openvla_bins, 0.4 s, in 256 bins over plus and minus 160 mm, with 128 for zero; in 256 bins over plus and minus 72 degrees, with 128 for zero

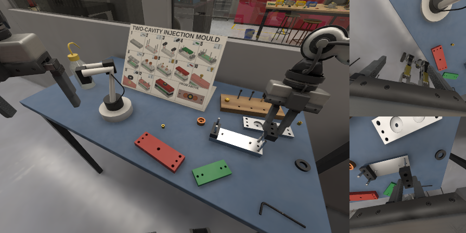R 277 31 384, -10 85 52, 92 28 -28, 25. L -269 -23 278, 0 70 71, 97 -18 18, 110. Base. Camera 1252, 0 -70 -71

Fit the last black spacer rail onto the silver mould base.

128 129 130 128 128 128 0 128 128 128 128 128 128 255 128 128 128
